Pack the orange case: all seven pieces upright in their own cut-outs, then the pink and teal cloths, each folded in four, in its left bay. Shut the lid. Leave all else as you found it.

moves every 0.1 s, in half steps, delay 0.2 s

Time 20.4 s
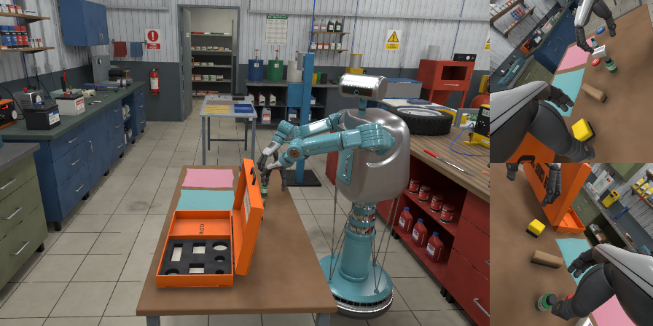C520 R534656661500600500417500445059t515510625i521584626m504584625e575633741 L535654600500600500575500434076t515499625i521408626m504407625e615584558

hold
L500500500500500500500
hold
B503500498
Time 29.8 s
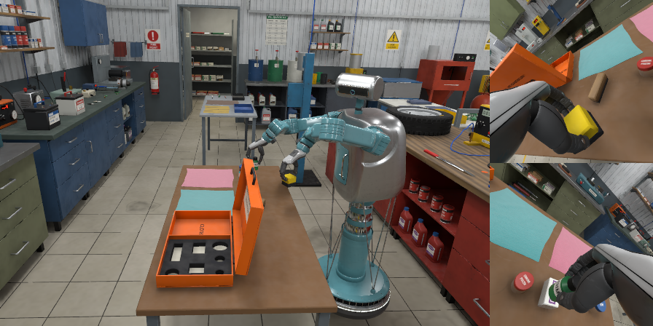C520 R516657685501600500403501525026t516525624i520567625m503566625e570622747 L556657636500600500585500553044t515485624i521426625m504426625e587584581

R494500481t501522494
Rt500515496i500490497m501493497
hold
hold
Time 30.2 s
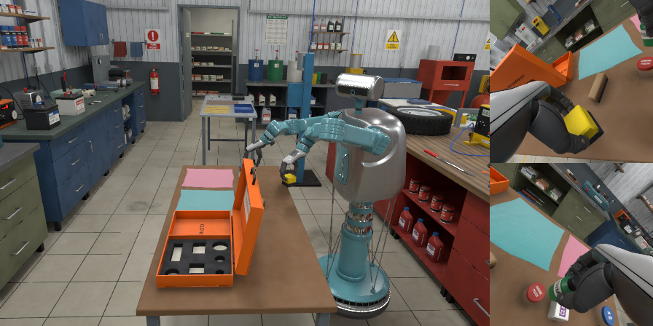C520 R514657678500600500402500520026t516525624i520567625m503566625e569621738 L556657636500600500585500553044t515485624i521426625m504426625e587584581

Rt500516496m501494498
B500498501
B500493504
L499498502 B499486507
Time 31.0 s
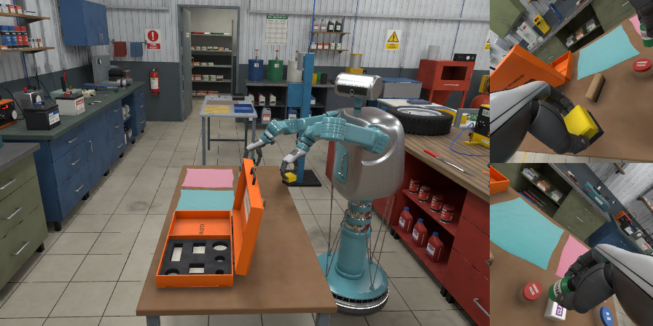C520 R514657682500600500401500517027t515524624i521566625m504566625e567621745 L557657642500600500583500556044t515485624i521426625m504426625e590584588

B498456521
B498451524
B499446526
B499442528
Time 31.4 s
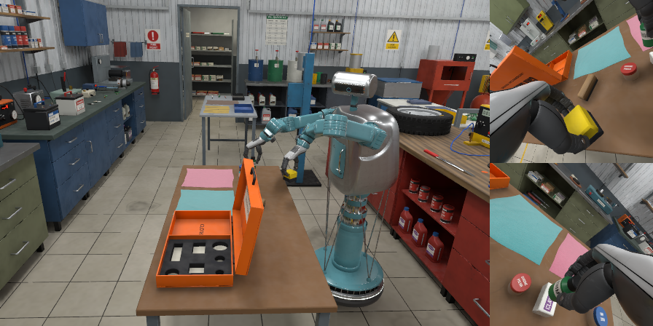C520 R514657690500600500401500512027t515524624i521566625m504566625e565621754 L560657652500600500580500560044t515485624i521426625m504426625e594584599

B499438529
B498435531
B498433532
B498432533
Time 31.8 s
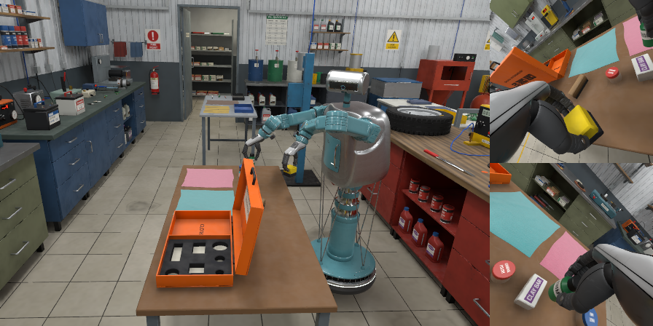C520 R512657705500600500400500502027t515524624i521566625m504566625e556621775 L562657672500600500573500568044t515485624i521426625m504426625e602584624

B499430533
B499429534
B499430534
B498431533
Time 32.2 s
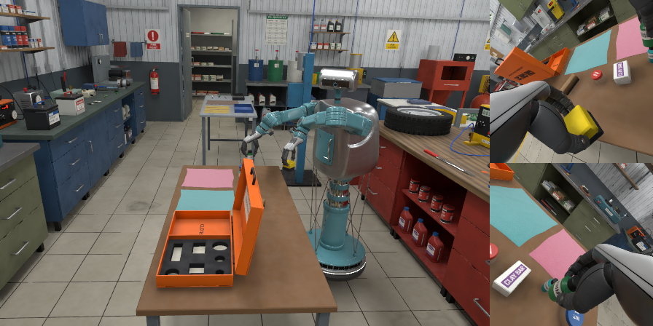C520 R510657719500600500400500493027t515524624i521566625m504566625e548621790 L562657690500600500567500574044t515485624i521426625m504426625e606584643

Rt502517496 B498432533
B498434532
B499436530
B499439529
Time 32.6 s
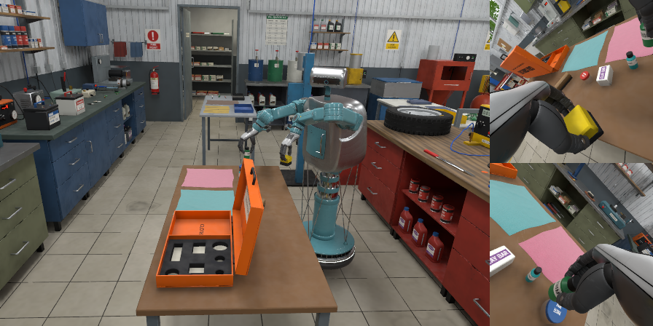C520 R506657733500600500402500482027t515524624i521566625m504566625e536621808 L561657710500600500559500581044t515485624i521426625m504426625e609584668

B498443528
Lt500475495m500510497 B498448525
B499452523
B499457521
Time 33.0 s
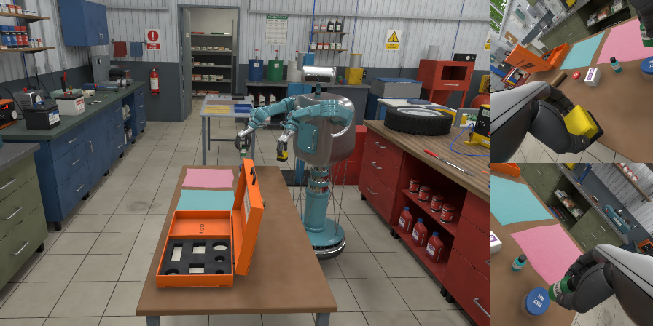C520 R501657745500600500404500473027t516524624i521566625m504566625e524621823 L557657728500600500551500586044t515485624i521426625m504426625e610584690

B499463518
B498469515
B498475512
B499481509
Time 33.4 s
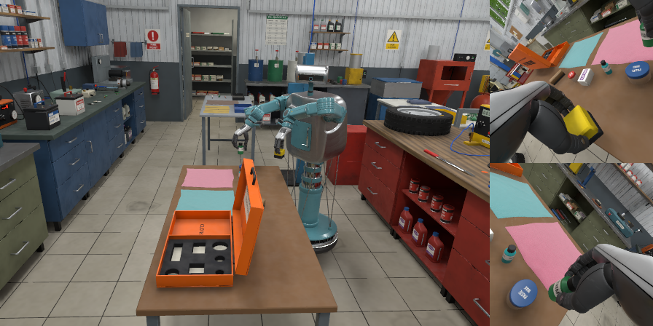C520 R497657753500600500405500468027t516524624i521566625m504566625e515621833 L554657739500600500546500589044t515485624i521426625m504426625e609584706

B500487506
hold
B502496502
B506489506
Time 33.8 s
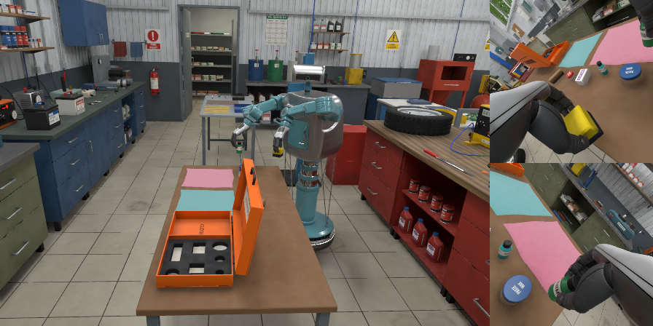C520 R495657757500600500406500465027t516524624i521566625m504566625e510621838 L553657744500600500544500590044t515485624i521426625m504426625e608584713

B512479512
B519470517
B524462522
B528456526
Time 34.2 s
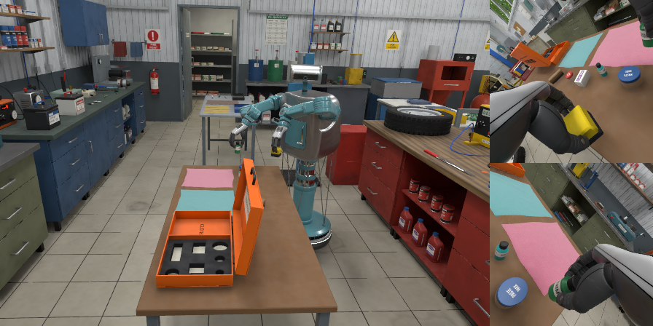C520 R491657756500600500407500463027t516524624i521566625m504566625e505621838 L549656745500600500541500591044t515485624i521426625m504426625e606584716

Lt502475495i500515497 B531451529
B533448531
B535446532
B535446531
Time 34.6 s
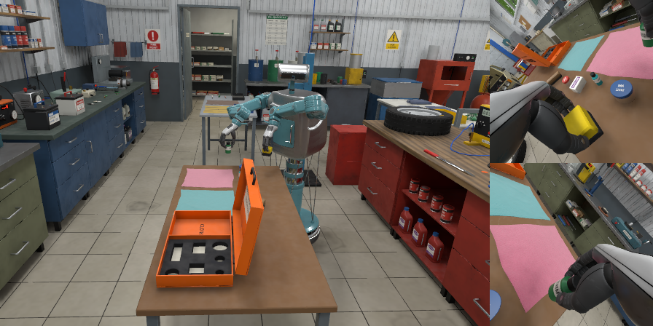C520 R476657755500600500411500455027t516524624i521566625m504566625e485621837 L535657748500600500534500594044t515485624i521426625m504426625e595584723

B533449530
B530453528
L503500499 B527457525
B523463522
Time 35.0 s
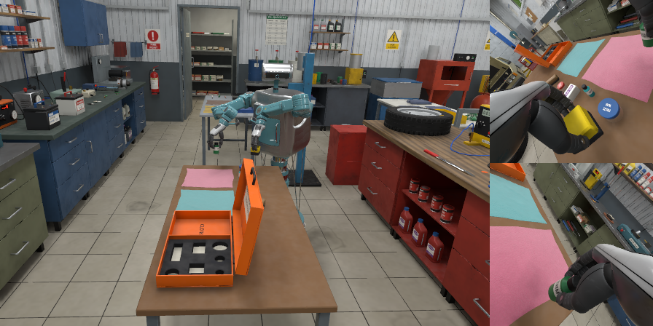C520 R458657752500600500415500447027t516524624i521566625m504566625e459621834 L517657751500600500525500597044t515485624i521426625m504426625e580584732

B518472517
B512481512
B506490506
B503495502
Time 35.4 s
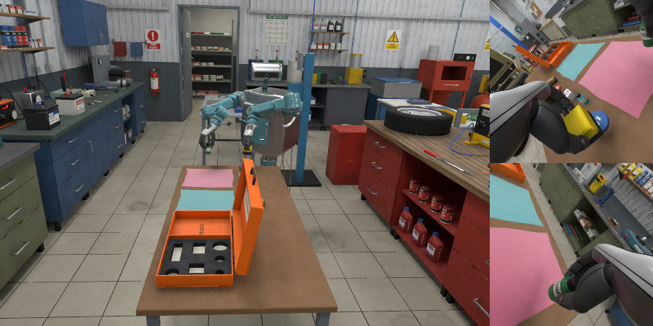C520 R447657749500600500419500442027t516524624i521566625m504566625e442621831 L507657751500600500518500598044t515485624i521426625m504426625e569584737

B503494503
B507488507
B511480512
B515472516
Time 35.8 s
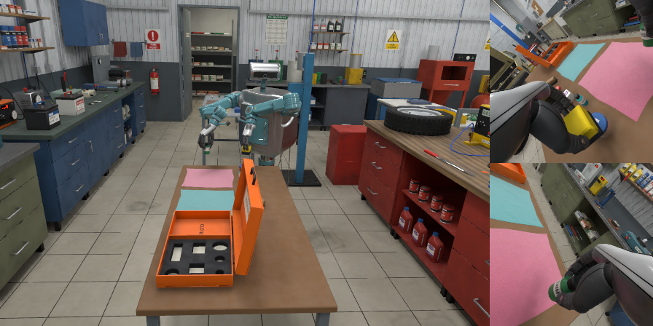C520 R446657748500600500420500441027t516524624i521566625m504566625e438621830 L505657752500600500517500599044t515485624i521426625m504426625e567584738

B519466519
B522461522
B525456525
B528451528
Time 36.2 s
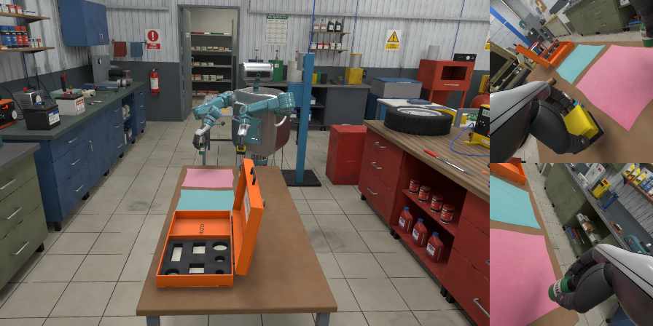C520 R437657745500600500423500437027t516524624i521566625m504566625e427621827 L496657752500600500512500599044t515485624i521426625m504426625e560584741

B530448530
B531445532
B533443533
B534441534
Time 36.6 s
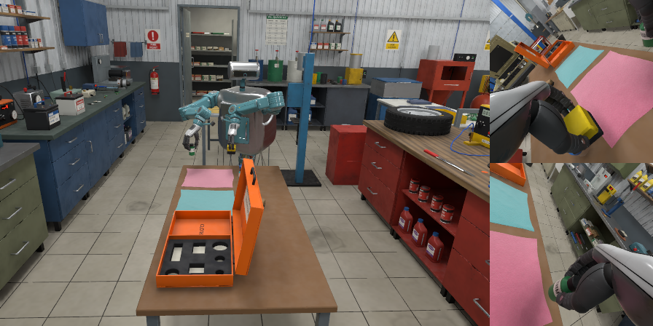C520 R421657739500600500430500429027t516524624i521566625m504566625e400621819 L479657752500600500502500600044t515485624i521426625m504426625e541584748

Lt503475495 B534441534
B534441534
B534441534
B533443533
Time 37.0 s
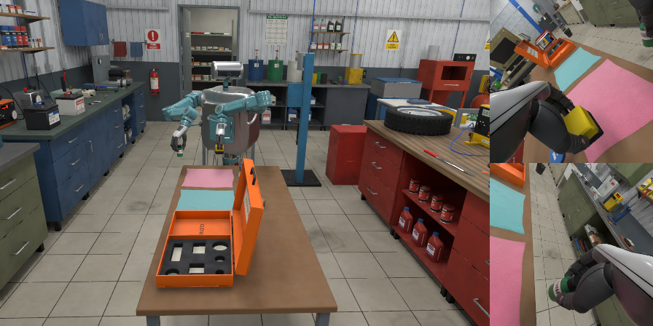C520 R406657733500600500436500423027t516524624i521566625m504566625e382621811 L463657751500600500493500600044t516485624i521426625m504426625e528584752

B532445532
B530448530
B528452528
B525457525
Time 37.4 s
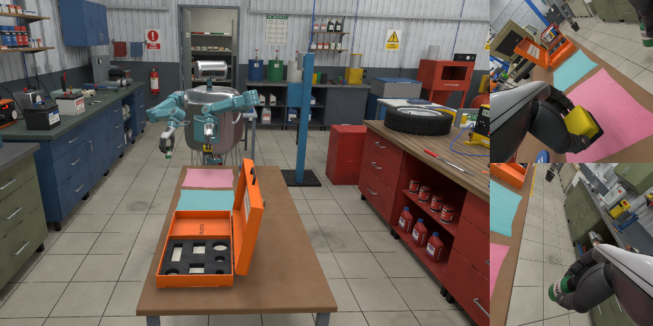C520 R391657723500600500445500417027t516524624i521566625m504566625e358621799 L446657747500600500482500598044t516485624i521426625m504426625e510584755

B521462522
B518467519
B515473516
B511480512
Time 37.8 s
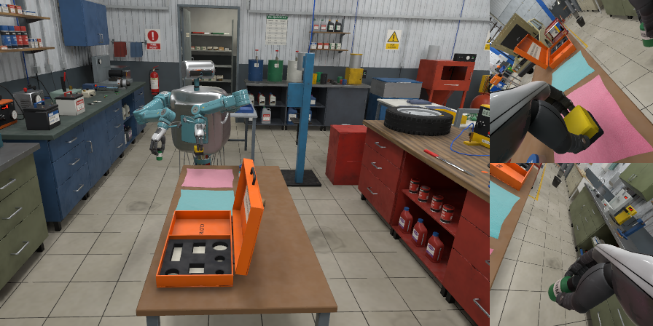C520 R380657715500600500452500412027t516524624i521566625m504566625e339621786 L432657743500600500474500597044t516485624i521426625m504426625e494584756

B507487508
B504493504
B503495502
B505490505
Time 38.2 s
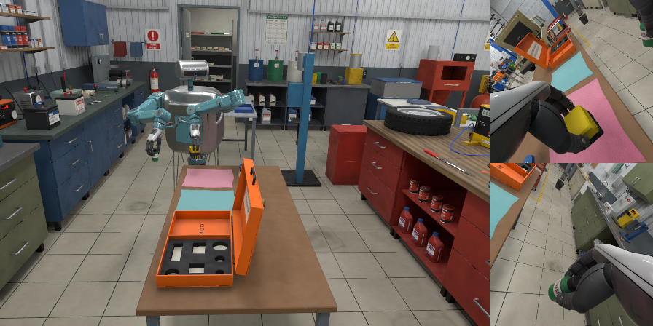C520 R377657712500600500454500411027t516524624i521566625m504566625e333621782 L428657741500600500472500596044t516485624i521426625m504426625e489584756

Lt500475495m501510497 B509480511
B514469517
B519460522
B522453526
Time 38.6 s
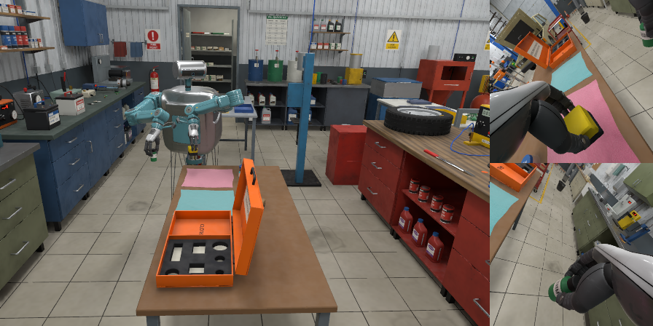C520 R374657710500600500456500410027t516524624i521566625m504566625e330621780 L425657741500600500469500595044t516485624i521426625m504426625e487584757

B525448529
B527444531
B528442532
B528442533
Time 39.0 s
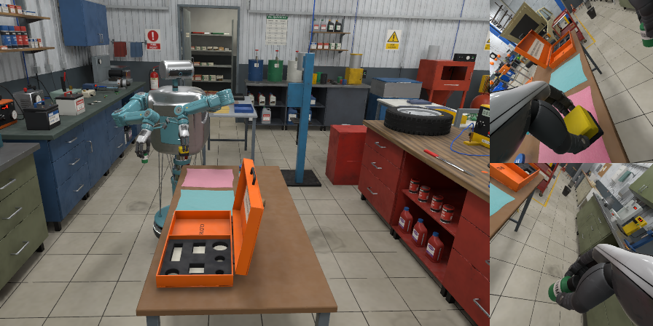C520 R363657701500600500464500407027t516524624i521566625m504566625e315621768 L411657736500600500462500592044t515485624i521426625m505426625e473584758

B527444532
B525448529
B522453526
B519460523
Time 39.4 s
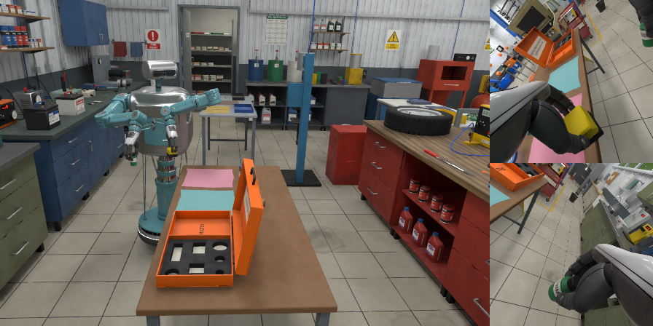C520 R350657689500600500474500403027t516524624i521566625m504566625e293621748 L394657729500600500452500588044t515485624i521426625m505426625e451584757

B515468518
B511477513
B506487508
B503496503
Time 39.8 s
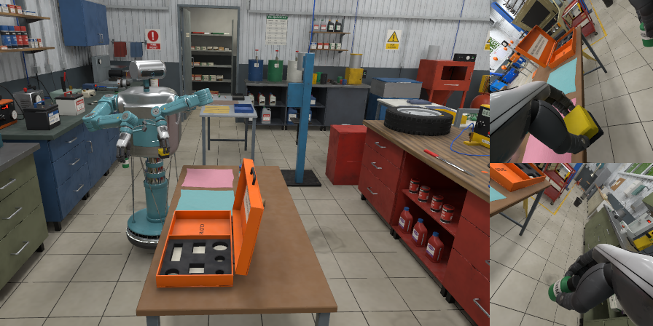C520 R344657682500600500480500402027t516524624i521566625m504566625e285621739 L386657725500600500447500585044t515485624i521426625m505426625e442584756

B508497504
B517493509
B528487515
Lt502475495i499515497 B538483520
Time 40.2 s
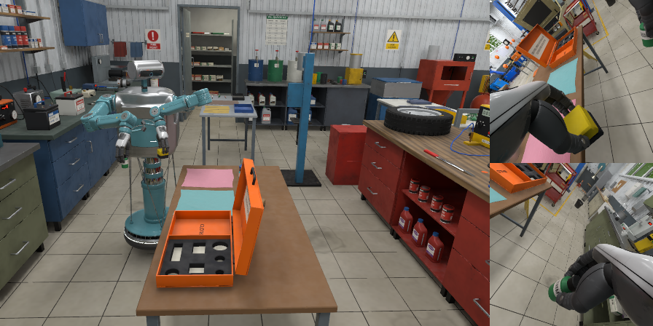C520 R345656680500600500482500402027t516524624i521566625m504566625e283621735 L386656723500600500445500584044t515485624i521426625m505426625e440584755

B545480525
B551478528
B556476530
B559475531
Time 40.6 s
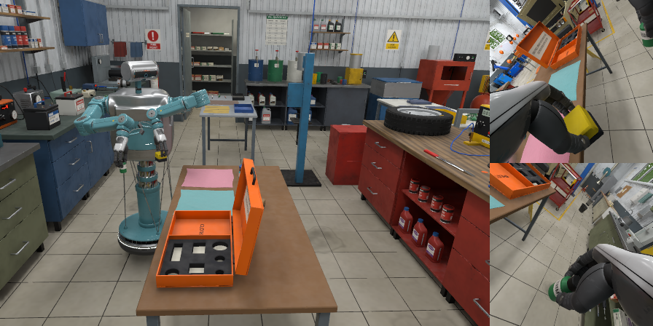C520 R348657662500600500488500401027t516524624i521566625m504566625e283621716 L386657708500600500440500580044t516485624i521426625m505426625e438584745

B559475532
B558475532
B555477530
B550479527
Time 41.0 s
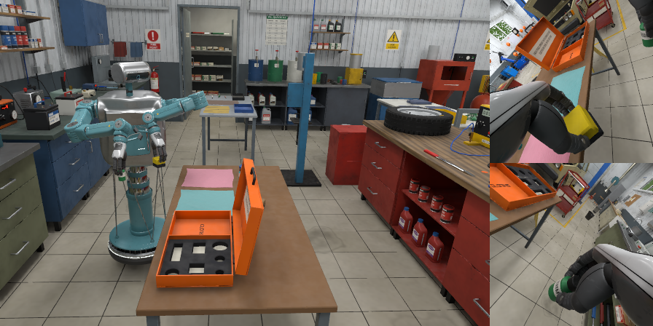C520 R357657633500600500499500400027t516524624i521566625m504566625e286621676 L389657683500600500432500573044t516485624i521426625m505426625e437584724

B543481524
B535484520
B527488515
B517493509
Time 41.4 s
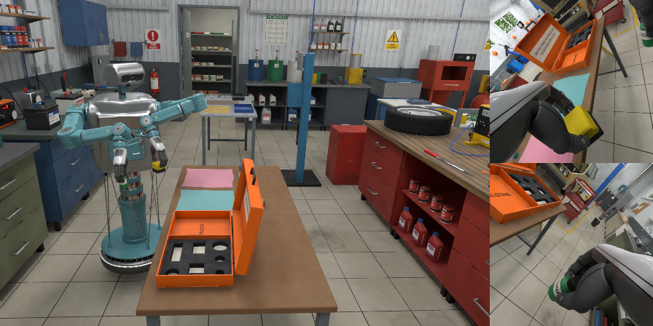C520 R364657616500600500506500400027t516524624i521566625m504566625e290621657 L393657668500600500427500568044t516485624i521426625m505426625e438584714

B507497504
B504499502
B509498505
B517496509
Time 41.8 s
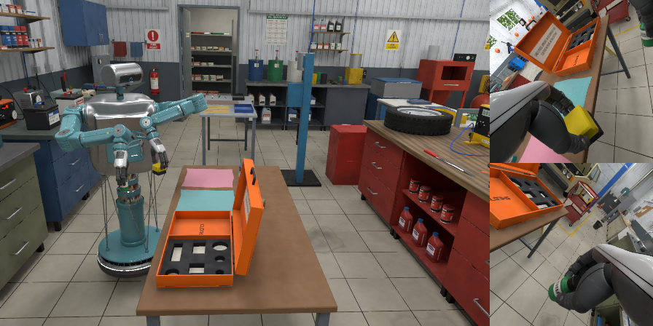C520 R367657611500600500509500400027t516524624i521566625m504566625e292621647 L394657663500600500425500566044t516485624i521426625m505426625e438584708

B525495512
B532494515
B539492519
B545491522
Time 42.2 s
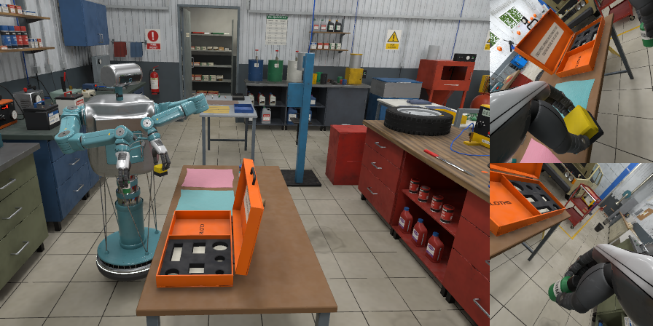C520 R372657604500600500511500401027t516524624i521566625m504566625e296621639 L398657657500600500423500564044t516485624i521426625m505426625e440584704

B550490525
B555490527
B559489529
B562489531
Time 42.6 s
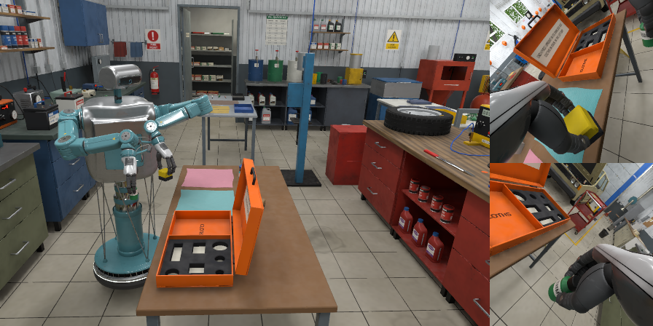C520 R386657587500600500519500402027t516524624i521566625m504566625e307621618 L408657642500600500419500558044t516485624i521426625m505426625e446584693

B564488532
B566488533
B568488533
B569488534
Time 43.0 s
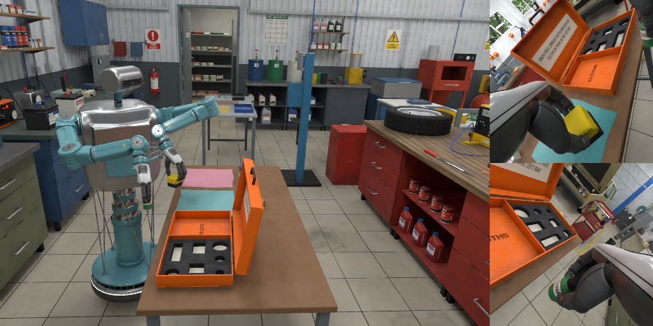C520 R410657563500600500529500404027t516524624i521566625m504566625e330621583 L426657620500600500413500549044t516485624i521426625m505426625e459584673

B568488534
B566488533
B564488532
B562488530
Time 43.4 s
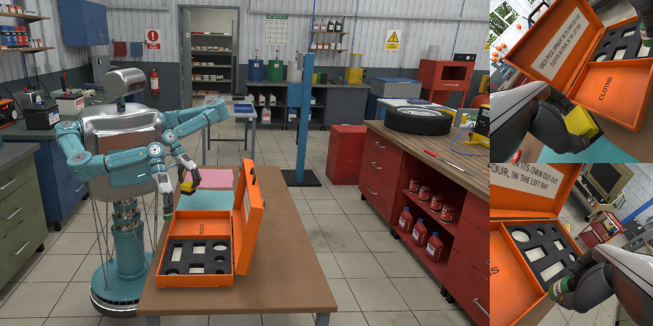C520 R432657545500600500538500408027t516524624i521566625m504566625e347621561 L443657603500600500409500541044t516485624i521426625m505426625e469584662

B558489528
B553490526
B548491524
B543492522
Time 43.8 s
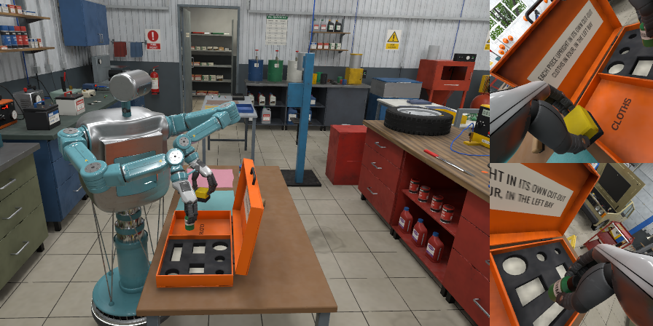C520 R455657529500600500546500411027t516524624i521566625m504566625e370621536 L461657588500600500405500532044t516485624i521426625m505426625e482584648

B537493519
B530494515
B523495511
B516497508
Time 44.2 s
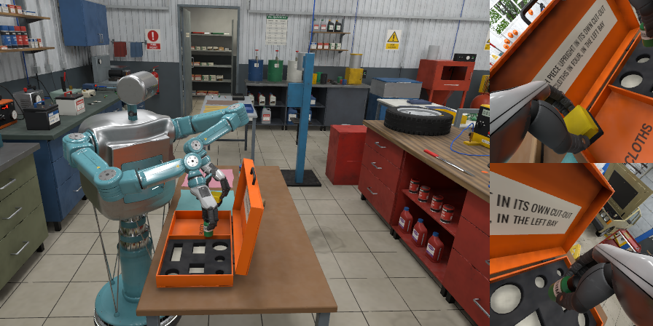C520 R473657520500600500552500415027t516524624i521566625m504566625e388621520 L474657579500600500403500526044t516485624i521426625m505426625e492584640

B509498504
hold
hold
hold
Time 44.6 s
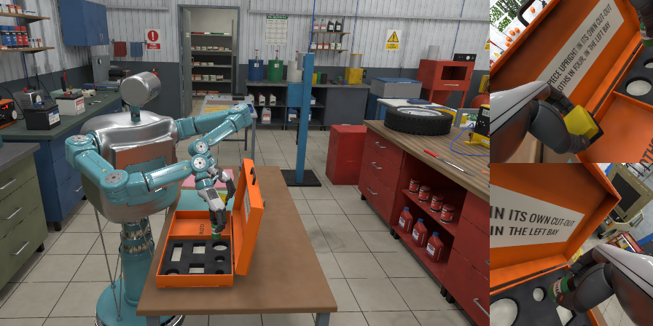C520 R478657517500600500554500416027t516524624i521566625m504566625e396621514 L479657576500600500403500524044t516485624i521426625m505426625e496584636

hold
Ri500491498
hold
hold
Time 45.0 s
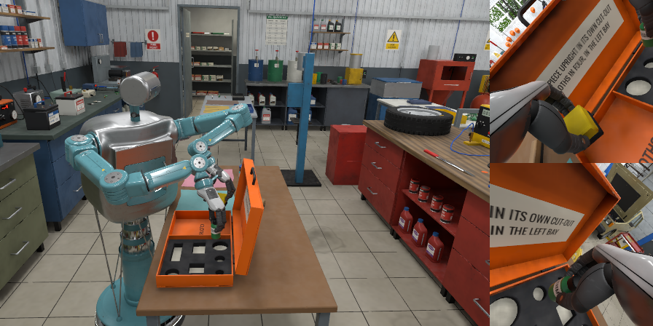C520 R478657517500600500554500416027t516524624i521566625m504566625e395621514 L478657576500600500403500524044t516485624i521426625m505426625e496584636

R507516497
R514536493
R518560491
R518572491
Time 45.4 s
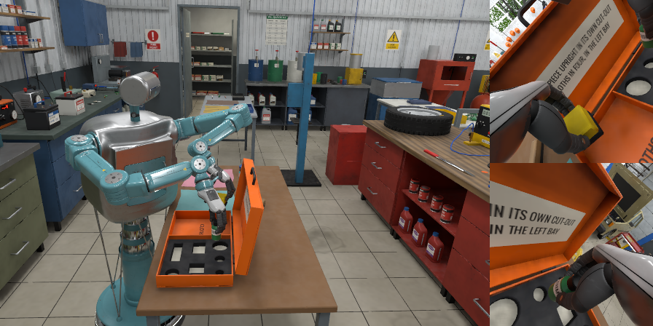C520 R479659516500600500554500416027t516525624i522567625m504566625e396621515 L478657576500600500403500524044t516485624i521426625m505426625e496584636

R512568493t501518495i499490497m500493497
R505550496t501520495i499488497m500492497
R500526500t502522493i499487496m500491496
Rt501516496i499491498m500493498
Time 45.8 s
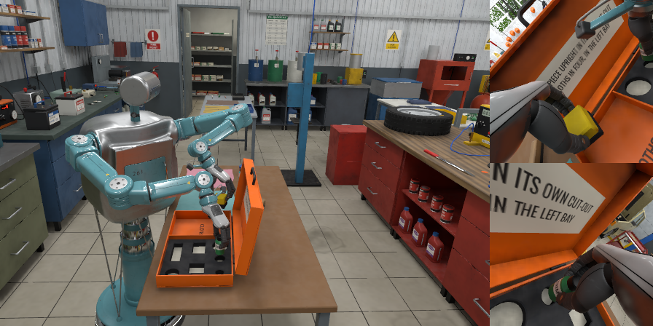C520 R482673514500600500554500416027t516525624i521567625m504566625e397627518 L478657576500600500403500524044t516485624i521426625m505426625e496584636

hold
hold
R500508500i500490497
R500516500499500497500
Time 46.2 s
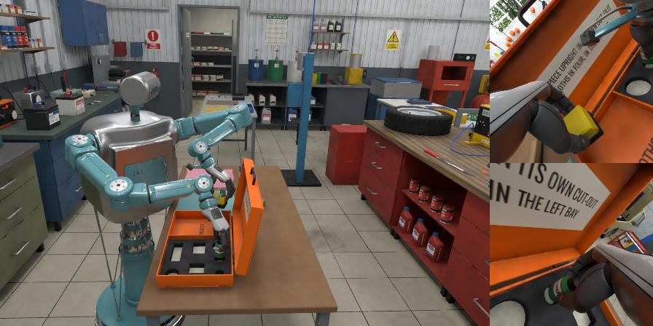C520 R482675515500600500554500416027t516525624i521567626m504566626e396629518 L478657576500600500403500524044t516485624i521426625m505426625e496584636

R500522500
R500522500
R500524500
R500522500
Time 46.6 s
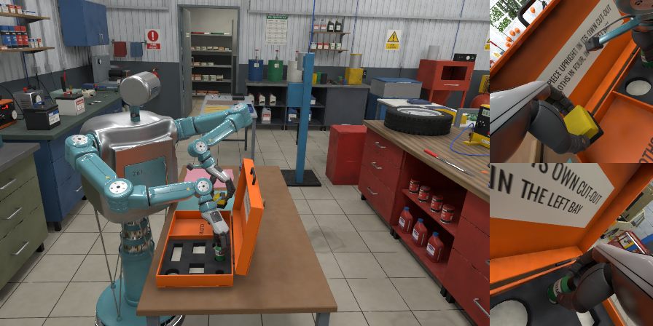C520 R482678514502600500554499416027t516525624i521567625m504566626e396631519 L478657576500600500403500524044t516485624i521426625m505426625e496584636

R500514500
R500508500
hold
hold
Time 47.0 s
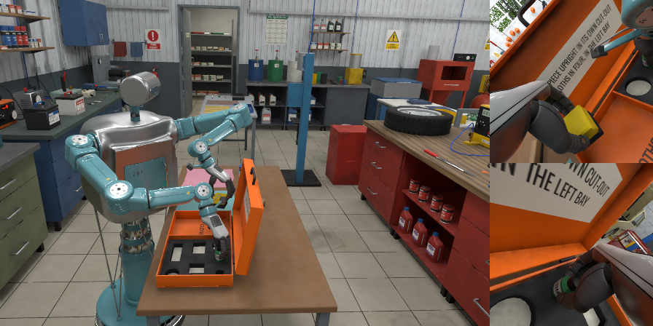C520 R482682514502600500554499416027t516525624i521567625m504566626e395633519 L478657576500600500403500524044t516485624i521426625m505426625e496584636

hold
Rt500508498i500495499m500496499
Rt500499500i500499500m500499500
Ri500501500m500501500
Rt500499500i500502500m500502500
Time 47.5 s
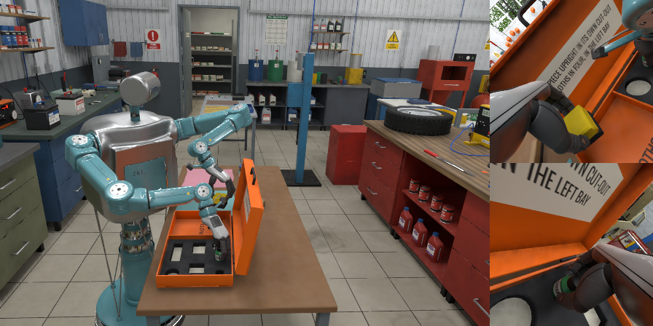C520 R482682515502600500554499416027t516524624i522567625m504566626e395633520 L478657576500600500403500524044t516485624i521426625m505426625e496584636

Rt500499500i500503500m500503500
Rt500498500i500503500m500503500
Rt500495500i500506500m500507500
Rt500496500
Rt500498500
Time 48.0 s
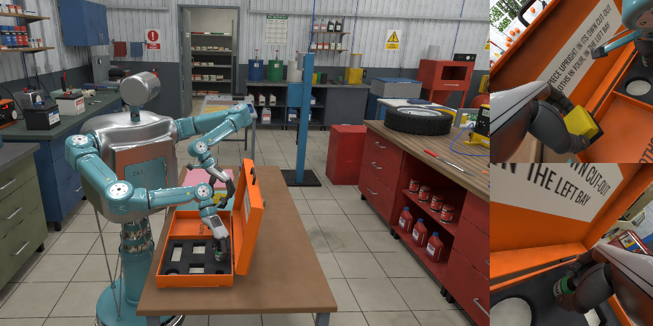C520 R482682515502600500554499416034t516521624i522570626m504570626e395633520 L478657576500600500403500524044t516485624i521426625m505426625e496584636

Rm500501499
R500492500i499500500e501488496 L499500497500504500500
R500476500 L500500493500510500500
R500450500 L498500484500518500500
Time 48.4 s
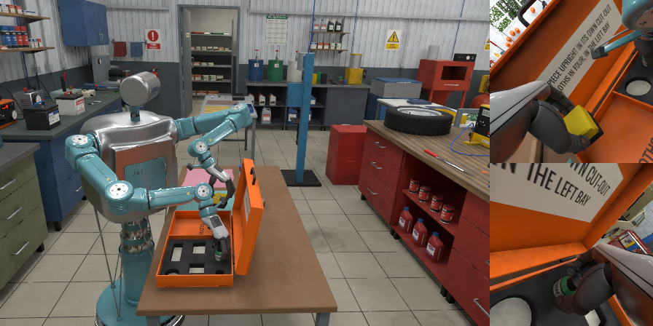C520 R482682515501600500554499416041t515518624i522575626m504575625e396632519 L478657576500600500403500524044t516485624i521426625m505426625e496584636

R500428500 L497500479500526500500
R496414488 L496500473500532500500
R487414469 L496498471500536500500
R478430447501500503500 L497498469500536500500
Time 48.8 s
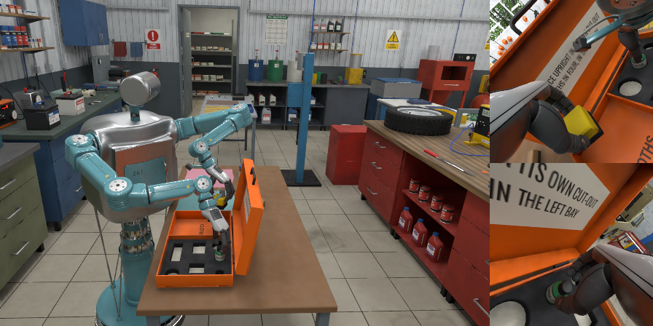C520 R482670514502600500554499416041t515519624i521574626m504574625e396626517 L478657572500600501408500539044t516485624i521426625m504426625e496584637

R474456429 L497500469497536501500
R474478429e472480466 L497500469497538501500e507510512
R481488443 L496500471500538500500e504512508
R488492468 L497500469500536500500
